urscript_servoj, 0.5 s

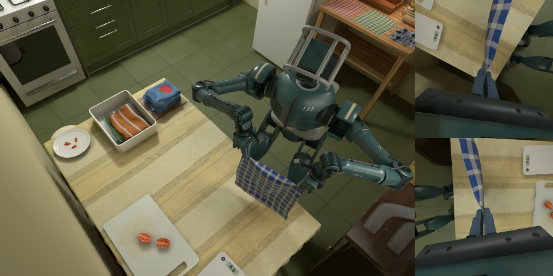R joints 98 32 -71 104 99 -93 -14, 434 -52 1079, 14 28 -95, 99 -2 14, 5. L joints 106 55 -81 108 107 -95 -33, 435 206 1077, 13 -19 -97, -99 -2 -13, 5. Torso joints 346. Base. Camera 1090 219 2180, -47 -34 -82, -59 80 1
servoj([1.7154, 0.5522, -1.2374, 1.8204, 1.7350, -1.6253, -0.2511]) # right
rq_move(244) # right
servoj([1.8576, 0.9553, -1.4092, 1.8809, 1.8607, -1.6598, -0.5764]) # left
rq_move(244) # left
set_torso([0.346])
set_base([0.000, 0.000, 0.0000])

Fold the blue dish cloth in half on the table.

servoj([1.7154, 0.5529, -1.2372, 1.8214, 1.7341, -1.6249, -0.2518]) # right
rq_move(245) # right
servoj([1.8577, 0.9555, -1.4091, 1.8814, 1.8602, -1.6593, -0.5753]) # left
rq_move(245) # left
set_base([0.000, 0.000, -0.0001])
